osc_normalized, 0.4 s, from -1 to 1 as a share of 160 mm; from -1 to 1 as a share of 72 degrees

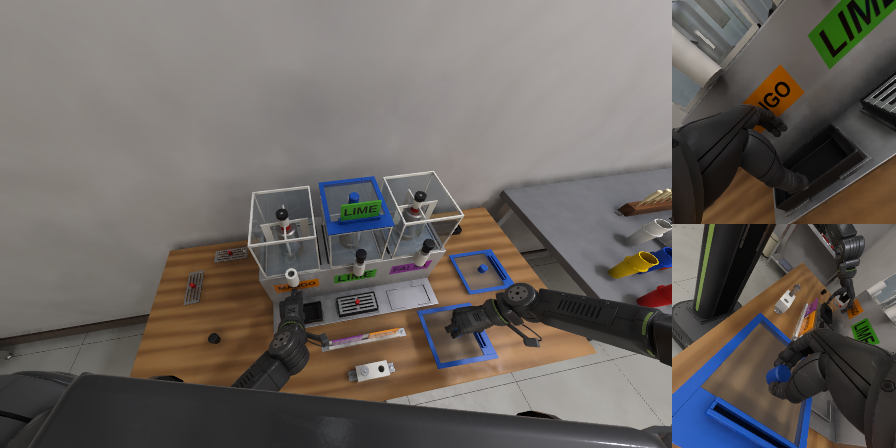R 316 -333 61, 0 0 -100, -21 98 0, 19, tips 12 22 105, 20 53 106, 5 55 105, -8 35 48, -18 35 43. L 343 133 67, 24 6 -97, -94 -23 -25, 65, tips 13 0 104, 20 -78 105, 5 -78 105, -8 -33 56, -18 -33 50. Base. Head 5 52. Camera 127 4 770, 62 5 -79, 8 -100 0

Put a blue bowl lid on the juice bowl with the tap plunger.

[0.044, 0.028, 0.575, 0.011, 0.008, -0.153, 0.90, 0.000, 0.000, 0.000, 0.000, 0.000, 0.000, 0.000, 0.000, 0.000, -0.006, 0.006, -0.004, 0.000, 0.000, 0.000, 0.000, 0.000, 0.000, 0.000, 0.000, 0.000, -0.62, 0.000, 0.000, 0.000, 0.000, 0.000, 0.000, 0.000, 0.000, 0.000, 0.000, 0.000, 0.000, 0.000, 0.000, 0.000, 0.000, 0.000, 0.000, 0.000, 0.000]
